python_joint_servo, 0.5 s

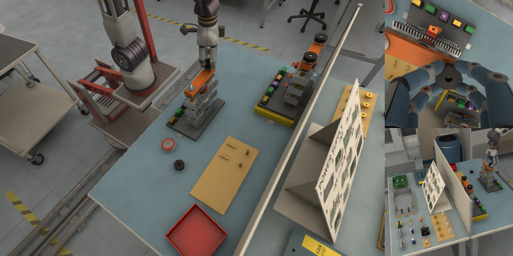R joints -4 0 110 0 70 -112, 715 31 262, 0 0 -100, -45 89 0, 12, tips 20 -13 144, 18 15 145, -18 14 145, -18 -16 145. Torso joints 320. Camera 1057 -511 766, -37 44 -82, 83 56 -8
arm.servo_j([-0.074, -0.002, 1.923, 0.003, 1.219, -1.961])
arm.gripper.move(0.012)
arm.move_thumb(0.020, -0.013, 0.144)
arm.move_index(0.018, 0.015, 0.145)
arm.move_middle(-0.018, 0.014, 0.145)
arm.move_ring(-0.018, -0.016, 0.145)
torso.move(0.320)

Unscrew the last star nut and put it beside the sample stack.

arm.servo_j([-0.073, -0.003, 1.908, 0.004, 1.238, -2.907])
arm.gripper.move(0.000)
arm.move_thumb(0.018, 0.003, 0.136)
arm.move_index(0.019, -0.013, 0.130)
arm.move_middle(-0.017, -0.013, 0.130)
arm.move_ring(-0.017, 0.014, 0.129)
